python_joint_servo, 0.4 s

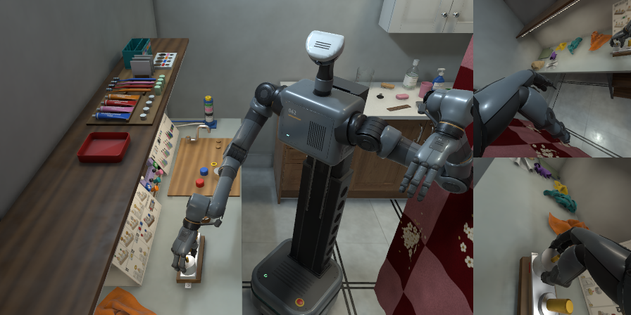R joints 30 14 -31 76 12 -60 26, 670 -91 87, 1 1 -100, 98 20 1, 47, tips 17 16 124, 27 81 125, 6 80 125, -13 42 57. L joints -24 67 89 135 107 -114 23, 266 441 545, 0 0 -100, -100 0 0, 96, tips 17 13 122, 29 -106 123, 6 -107 125, -18 -107 121. Torso joints 775. Base. Camera 1124 593 1158, -58 -56 -60, -69 72 0
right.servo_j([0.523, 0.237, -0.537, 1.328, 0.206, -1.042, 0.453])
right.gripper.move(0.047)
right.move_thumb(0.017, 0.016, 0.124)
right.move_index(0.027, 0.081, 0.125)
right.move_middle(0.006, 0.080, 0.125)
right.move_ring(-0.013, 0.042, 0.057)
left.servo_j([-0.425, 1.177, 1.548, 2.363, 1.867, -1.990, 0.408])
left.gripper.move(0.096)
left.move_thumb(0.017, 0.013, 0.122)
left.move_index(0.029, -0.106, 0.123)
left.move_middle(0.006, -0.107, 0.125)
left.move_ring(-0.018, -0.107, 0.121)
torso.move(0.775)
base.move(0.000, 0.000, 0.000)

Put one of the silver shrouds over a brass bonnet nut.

right.servo_j([0.523, 0.237, -0.537, 1.329, 0.206, -1.043, 0.453])
right.gripper.move(0.052)
right.move_thumb(0.016, 0.014, 0.124)
right.move_index(0.027, 0.083, 0.125)
right.move_middle(0.006, 0.082, 0.125)
right.move_ring(-0.013, 0.041, 0.058)
